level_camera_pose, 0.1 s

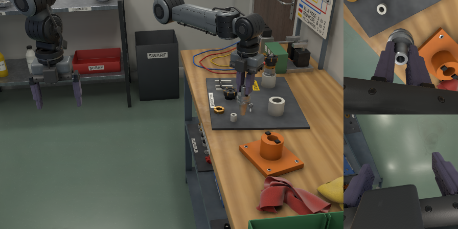R -318 511 919, 0 100 0, -100 0 -10, 94. L 221 596 1131, 0 100 0, 78 0 -63, 22. Base. Camera 764, -1 52 85, 100 3 0
R421628480500600500400500490094 L555649533500600500578500437022 B500500500

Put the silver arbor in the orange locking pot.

L559638524500600500578500437013
